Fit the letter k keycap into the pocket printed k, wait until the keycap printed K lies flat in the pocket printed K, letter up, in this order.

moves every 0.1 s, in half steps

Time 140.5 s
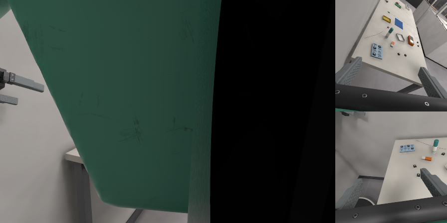C514 R542518427412548504506504600110e629536353 L405527395549539578586462466110e402540269

R503498497 L501498499
B501496500
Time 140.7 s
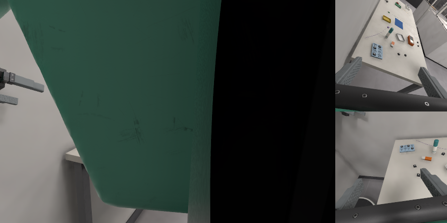C514 R542518427412548504506504600110e629536353 L405527395549539578586462466110e402540269

B503486500
L506496497 B505473500
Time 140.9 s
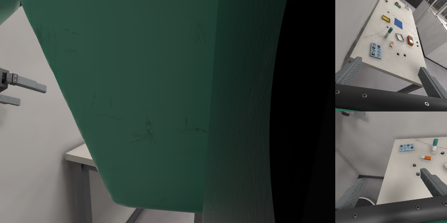C514 R545517428413549503506504600110e632536353 L408527396549539578586461466110e405540270

B508461500
B510451500
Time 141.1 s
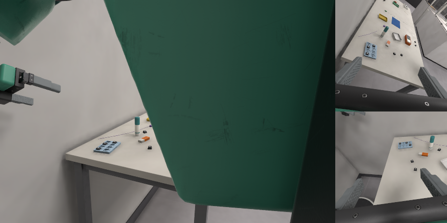C514 R556517429413548504506504600110e640536354 L419527397549539578586462465110e413540270

B511445501
B512441501
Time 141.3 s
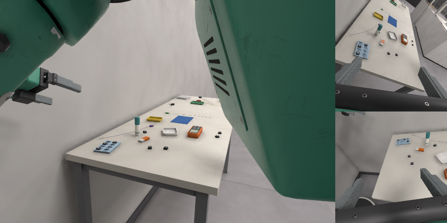C514 R569518430412548503506504600110e652536355 L432527398549539578586462466110e425540271

B512441500
R497498497 B511444500
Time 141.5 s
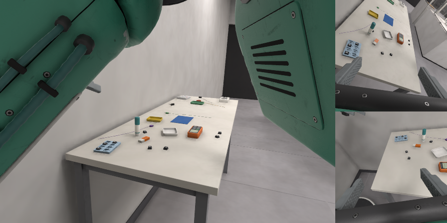C514 R582518431412548503506504600110e665536357 L445527399549539578586462466110e439540273

B510450500
B508459500
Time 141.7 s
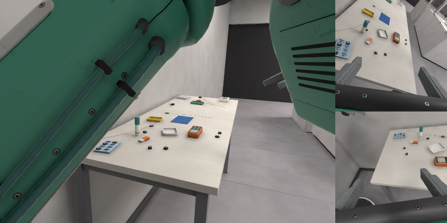C514 R592518432412548503506504600110e676536358 L456527400548539578586462466110e450540274

B506471500
B503485500
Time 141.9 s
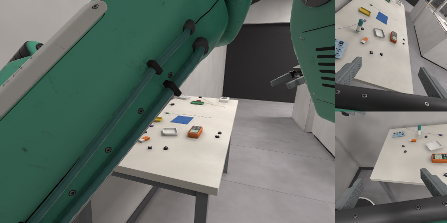C514 R599518433412548503506504600110e683536359 L462526401548539578586462466110e457540274

hold
hold
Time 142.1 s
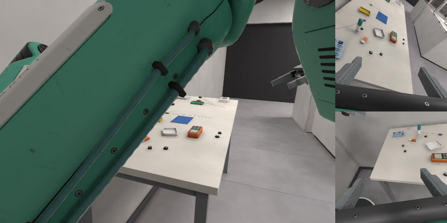C514 R598518433412548503506504600110e685536359 L462527401548539578586462466110e459540275

hold
hold
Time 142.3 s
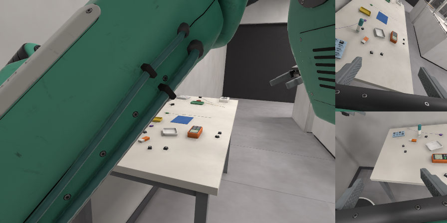C514 R597518433413548503506504600110e684536359 L460527401549539578586462466110e458540275

hold
hold
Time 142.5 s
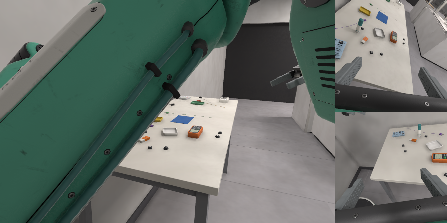C514 R598518433412548503506504600110e685536359 L461527401548539578586462466110e458540275

hold
hold
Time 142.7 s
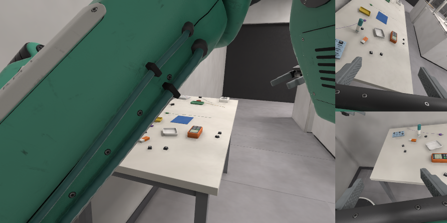C514 R598518433412548503506504600110e685536359 L461527401549539578586462466110e458540275

L493496513497494500496
L484494533494486500491
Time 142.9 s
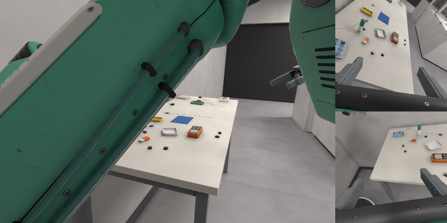C514 R597518433412548503506504600110e684536359 L460527403546540579587461469101e457540275

L479494549493478501500
L475496559490474501496
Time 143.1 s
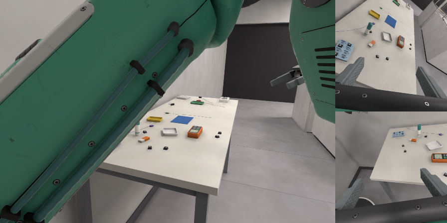C514 R598518433412548503506504600110e684536359 L457526409539543582589461478097e454539279

L475498565487470501500
L477502565486466503496
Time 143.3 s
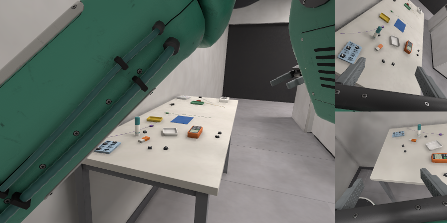C514 R597518433412548503506504600110e684536359 L454527417529547583591460490093e450537284

L483508565486464503500
L489512562487464501496e484504569
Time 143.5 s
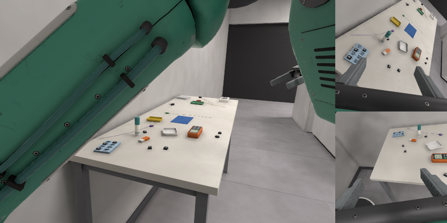C514 R597518433412548503506504600110e684536359 L453528424518552583592461505089e446536291

L493516558487466501500e493510572
L497518554487466501495e497512576
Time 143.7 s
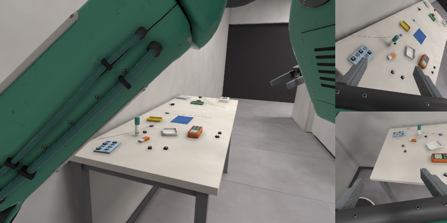C514 R597518433412548503506504600110e685536359 L452530431508556582591462518084e445537298

L501522549486464503500e504516578
L507526547486464503496
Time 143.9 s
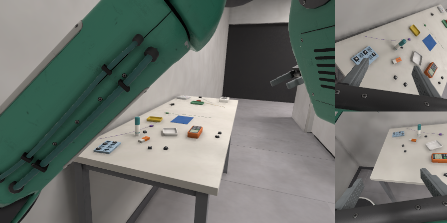C514 R597518433413548503506504600110e685536359 L452533436496561579588464532080e446539307

L513530541487466501500
L517532537487466501496
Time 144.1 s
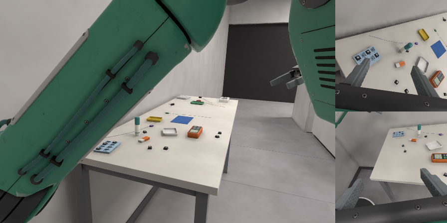C514 R597518433412548503506504600110e685536359 L453537441486565575583466545076e448541315

L518534533487466501500
L521536530487466501495e530514572
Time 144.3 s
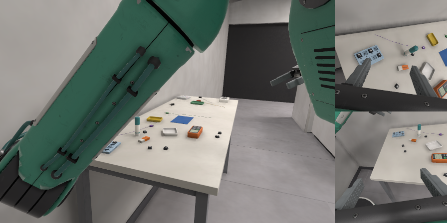C514 R597518433412548503506504600110e685536359 L455541445476568569576469557071e451543323

L525536528486466500500e480468568
L530536527486468500496e436420572
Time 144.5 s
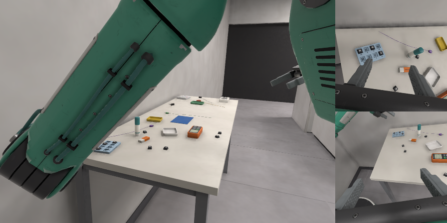C514 R598518433412548503506504600110e685536359 L458546449468572562568472568067e450541330

L525538520486468503500e439410578
L527542516486466503496e472434582
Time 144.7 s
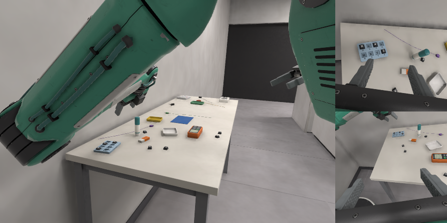C514 R597518433413548503506504600110e685536359 L461551451459574553560477577063e443531338

L528542514486466500500e501460583
L533544513486466500496e524482581
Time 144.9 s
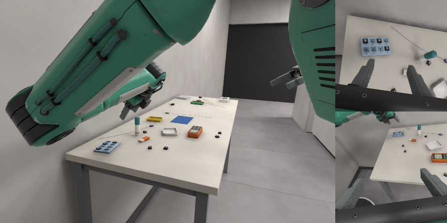C514 R597518433412548503506504600110e685536359 L464556453453577544549482585059e443526347

L535546513486466500500e538496578
L540548511486468500495e549506572
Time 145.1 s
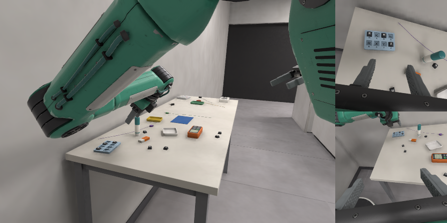C514 R597518433412548503506504600110e685536359 L467561454447578533537486592054e447526355

L538550510486468500500e558512566
L541552510487468501496e561508566
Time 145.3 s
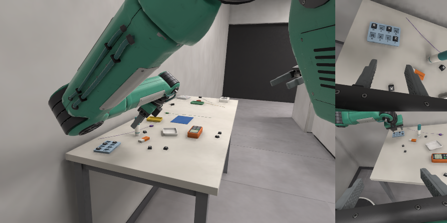C514 R597518433412548503506504600110e685536359 L471567456444580522525492596050e452527362

L542556508487468501500e561500566
L542558508487470501500e559494565
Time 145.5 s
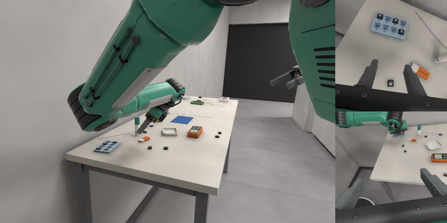C514 R598518433412548503506504600110e685536359 L476574457441580511514497599050e459527369

L538554510492478500500e549490555
L531550511496486499500e538488544
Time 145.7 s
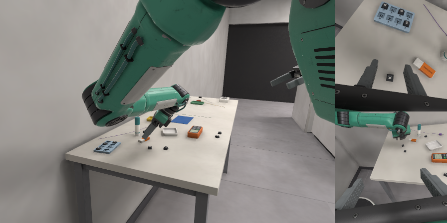C514 R598518433412548503506504600110e685536358 L480580458440580504506499600050e464526375

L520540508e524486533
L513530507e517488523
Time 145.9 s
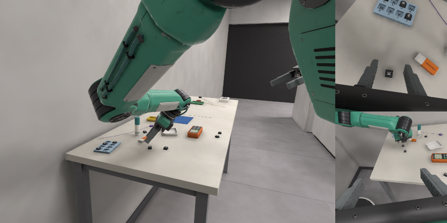C514 R598518433412548503506504600110e685536358 L481585459440580503504500600050e466524378

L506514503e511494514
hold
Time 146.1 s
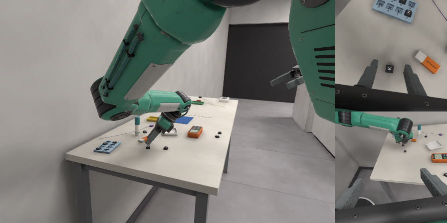C514 R598518433412548503506504600110e685536358 L482586460440580503504500600050e467523380

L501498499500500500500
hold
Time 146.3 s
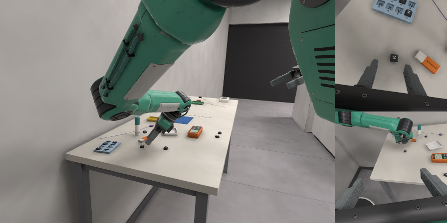C514 R598518433412548503506504600110e685536358 L482586460440580503504500600050e467523380

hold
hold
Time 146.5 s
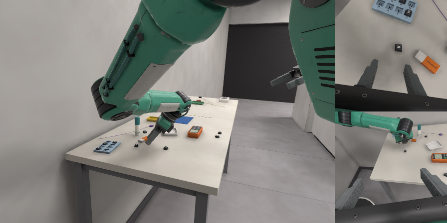C514 R598518433412548503506504600110e685536358 L482586460440580503504500600050e467524380

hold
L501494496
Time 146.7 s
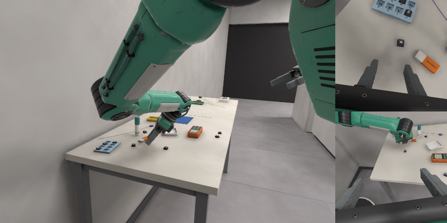C514 R598518433412548503506504600110e685536358 L482586460440580503504500600050e467524380

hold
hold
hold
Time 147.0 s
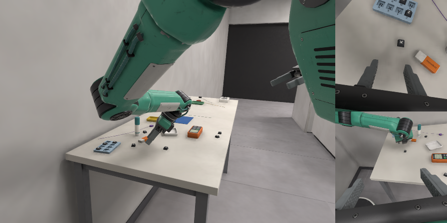C514 R598518433412548503506504600110e685536358 L482585460440580503504500600050e467523380

L489486503e493484510
L475476506500498497500e482468513
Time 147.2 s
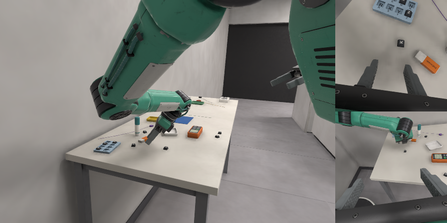C514 R598518433412548503506504600110e685536359 L481585460440580503505500600050e466522380

L455474511500494494500e475454514
L445480516500492494500e476450516
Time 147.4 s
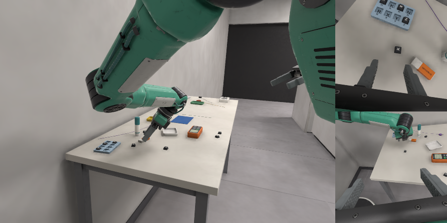C514 R598518433412548503506504600110e685536358 L477582461442581501503500600050e463517381

L442494516500494494500e482462513
L449512511500496494500e493484504
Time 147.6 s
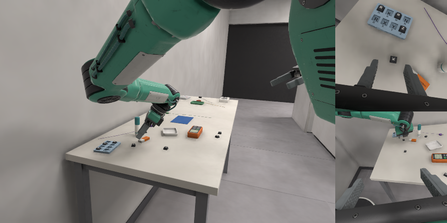C514 R597518433412548503506504600110e685536359 L472581463443582500500500600050e460513382

L463518506501496496500
L482518501
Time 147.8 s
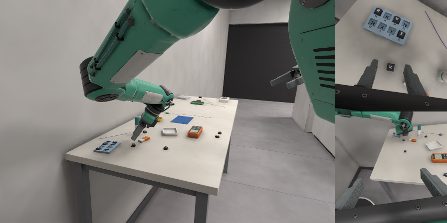C514 R598518433412548503506504600110e685536358 L466583464445583499499500600050e460512382

L493510499
L500502497500500500500
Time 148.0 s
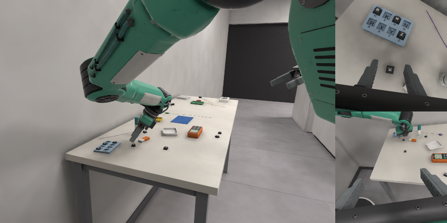C514 R597518433412548503506504600110e685536358 L464586464445584499498500600050e460513382

hold
hold
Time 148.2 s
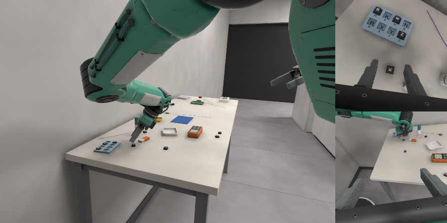C514 R598518433412548503506504600110e685536358 L464586464445584499498500600050e460513382

L500510500500504500490
L497522500500506500482
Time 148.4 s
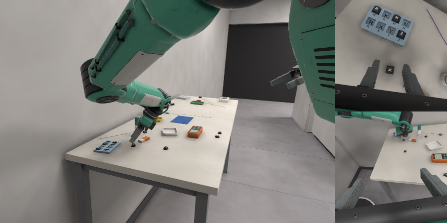C514 R598518433412548503506504600110e685536358 L464588465445584500500500600034e460513382

L497524500
L499520499500502500500
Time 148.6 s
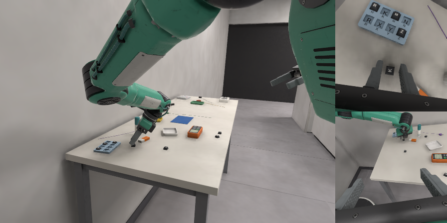C514 R598518433412548503506504600110e685536358 L464590465445584500501500600032e461514382

L501512499
L501504499
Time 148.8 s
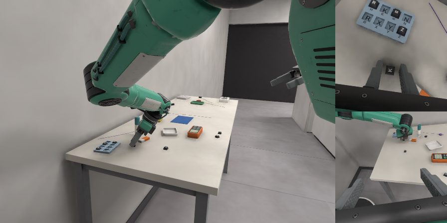C514 R598518433412548503506504600110e685536358 L464592465445584500501501600032e462515382

hold
L500498497
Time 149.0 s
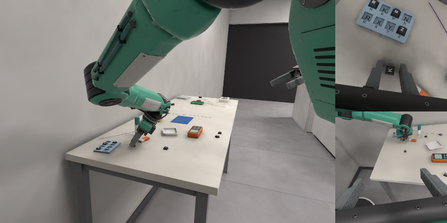C514 R598518433412548503506504600110e685536358 L464592465445584500501500600032e462515382

L500498497500500500480
hold
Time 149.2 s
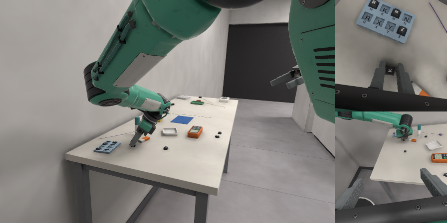C514 R598518433412548503506504600110e685536358 L464592465445584500501501600016e462515382

hold
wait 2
L501496499501500501496
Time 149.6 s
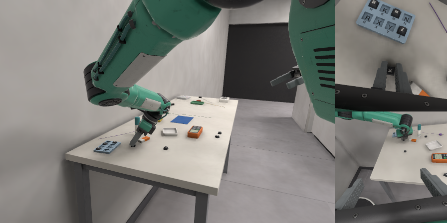C514 R598518433412548503506504600110e685536358 L464592465445584500501501600016e462515382

hold
hold
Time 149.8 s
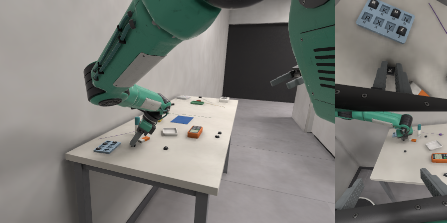C514 R598518433412548503506504600110e685536358 L464592465445584501501500600016e462515382

L499484496500504500500
L496472496500510500500
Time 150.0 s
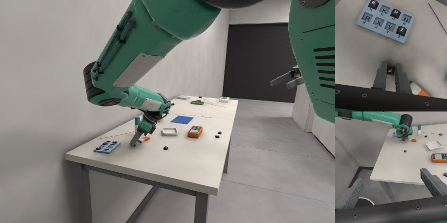C514 R598518433412548503506504600110e685536358 L464591465445584501502500600016e461515382

L490468493500520500500
L487472490500528500500
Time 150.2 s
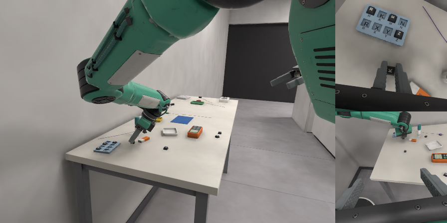C514 R598518433412548503506504600110e685536358 L463588465445584504507500600016e457513380

L480476489500532500500
L477478489500534500500
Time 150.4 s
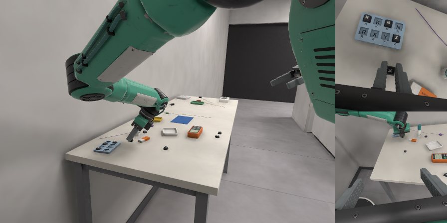C514 R598518433412548503506504600110e685536358 L461585463446583512522500598016e452511376

L477482489500536500500
L479486487500536500500
